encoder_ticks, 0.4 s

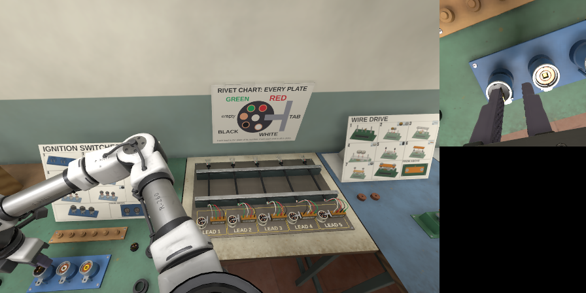R joints -21 94 -100 95 -87 79 -58, 443 498 89, 0 1 -100, -11 -99 -1, 23. Torso joints 678. Base. Camera 254 -4 677, 75 -4 -66, -5 -100 0
1810,3119,906,3130,1061,2944,1384,23,678,0,0,2048

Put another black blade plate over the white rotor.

1946,3142,894,3279,1050,2926,1658,23,678,0,0,2048
